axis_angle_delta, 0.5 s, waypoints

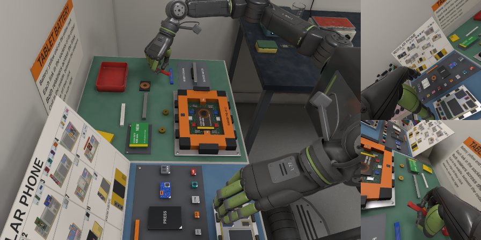R 579 -320 59, 0 1 -100, 61 79 0, 1, tips 17 34 106, 19 57 108, 7 43 66, -10 41 59, -21 38 54. L 409 295 248, 0 0 -100, -100 0 0, 96, tips 15 12 123, 21 -106 124, 4 -106 125, -13 -107 122, -28 -104 102. Base. Camera 577 536 710, -7 -68 -73, -100 3 7

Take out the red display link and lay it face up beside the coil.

right position: 1.3 -2.0 -6.3; rotation: -0.10 -0.10 0.99 3.0; gripper: 0.0; thumb: 0.0 0.5 -0.2; index: 0.0 -0.5 -0.2; middle: 0.0 0.0 0.0; ring: 0.0 0.0 -0.1; little: 0.0 0.1 0.0
left position: 0.0 0.0 0.0; rotation: 0.65 0.76 -0.05 0.2
base: 0.0 0.0 0.0
